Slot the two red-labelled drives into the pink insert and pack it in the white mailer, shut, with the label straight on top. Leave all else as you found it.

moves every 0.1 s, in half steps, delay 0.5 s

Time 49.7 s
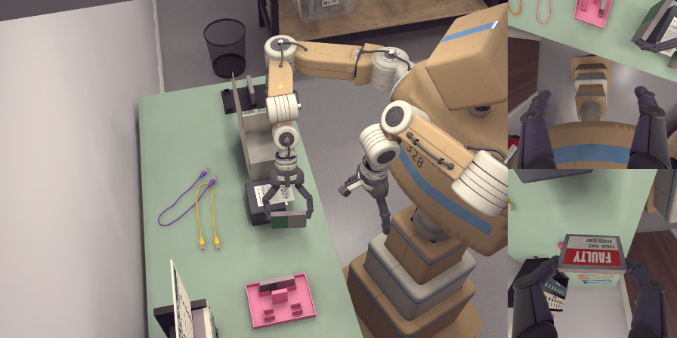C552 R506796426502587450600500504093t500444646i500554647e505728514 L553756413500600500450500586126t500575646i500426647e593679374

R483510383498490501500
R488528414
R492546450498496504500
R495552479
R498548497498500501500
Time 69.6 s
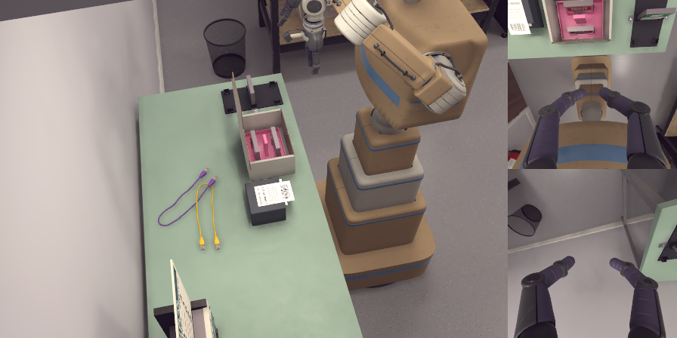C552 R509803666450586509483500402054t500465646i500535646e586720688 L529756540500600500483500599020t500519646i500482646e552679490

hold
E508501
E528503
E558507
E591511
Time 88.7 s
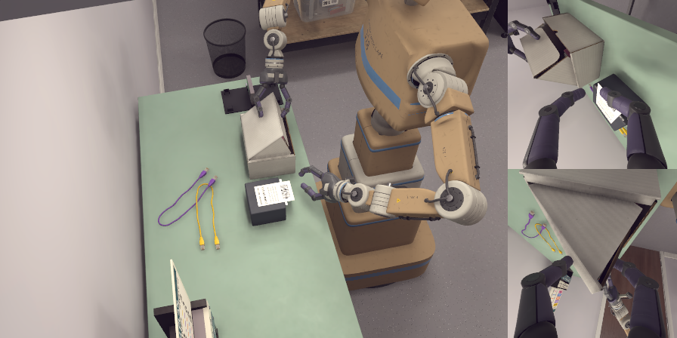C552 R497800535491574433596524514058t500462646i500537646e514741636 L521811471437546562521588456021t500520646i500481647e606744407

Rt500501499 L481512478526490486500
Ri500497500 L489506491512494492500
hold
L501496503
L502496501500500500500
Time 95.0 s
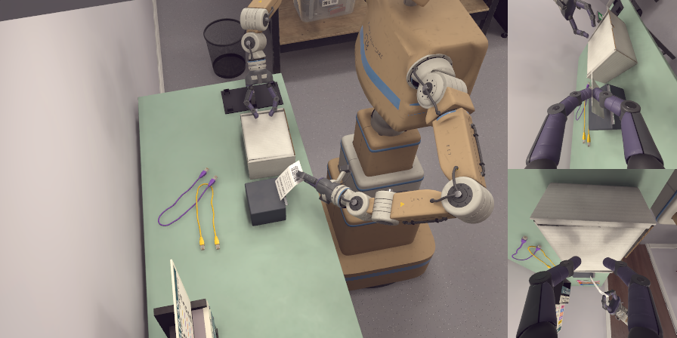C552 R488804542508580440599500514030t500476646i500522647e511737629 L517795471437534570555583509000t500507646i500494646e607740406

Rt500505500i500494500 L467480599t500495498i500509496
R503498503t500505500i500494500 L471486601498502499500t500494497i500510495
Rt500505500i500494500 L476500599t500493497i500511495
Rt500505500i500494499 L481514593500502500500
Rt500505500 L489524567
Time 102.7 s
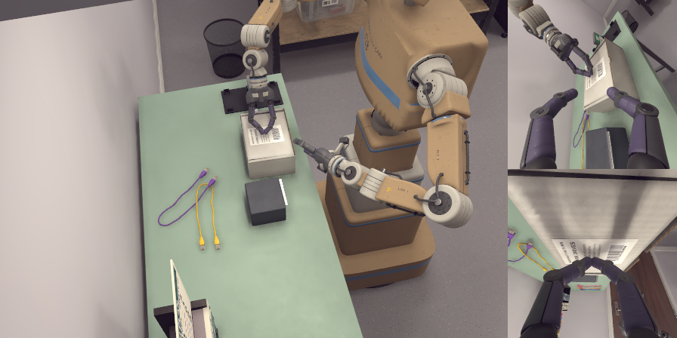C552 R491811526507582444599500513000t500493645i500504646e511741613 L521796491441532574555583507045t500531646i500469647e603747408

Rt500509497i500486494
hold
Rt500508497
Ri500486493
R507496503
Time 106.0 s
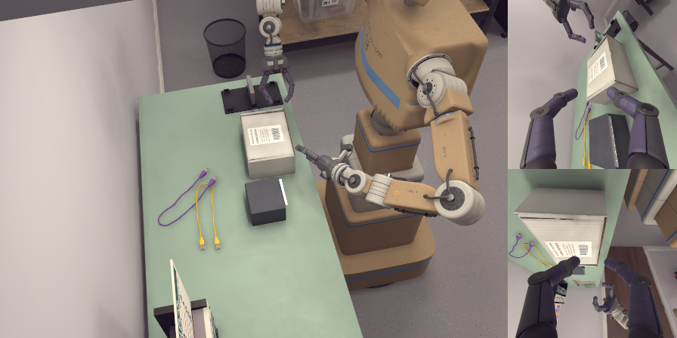C552 R503793552507582443599501513043t500470646i500529647e516732645 L521794486441532574555583508045t500531646i500469647e605745407

R502498501
hold
hold
hold
hold
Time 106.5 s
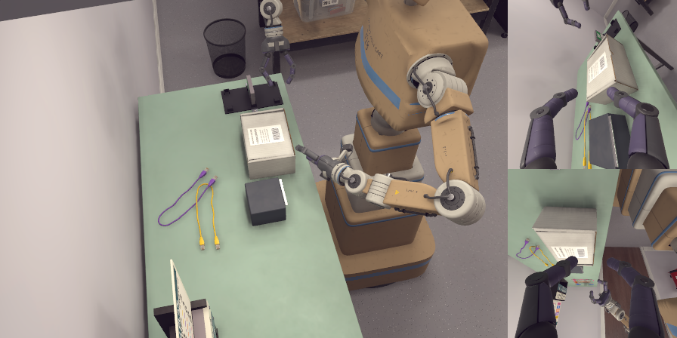C552 R504789562508582443599500513045t500469646i500530647e519730652 L521794486441532574555583508045t500531646i500469647e605745407

hold
hold
hold
hold
hold
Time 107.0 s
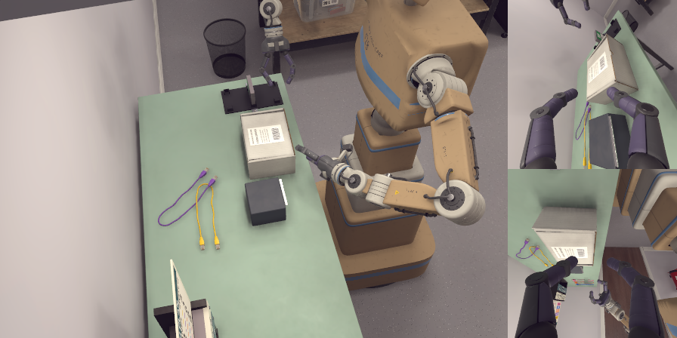C552 R504789562508582443599500513045t500469646i500530647e519730652 L521794486441532574555583508045t500531646i500469647e605745407

hold
hold
hold
hold
hold
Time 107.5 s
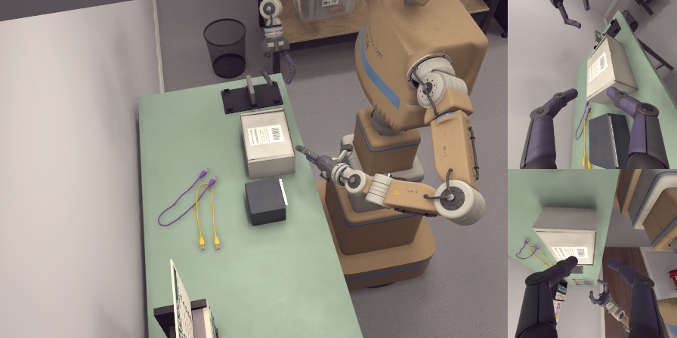C552 R504789562508582443599500513045t500469646i500530647e519730652 L521794486441532574555583508045t500531646i500469647e605745407

done
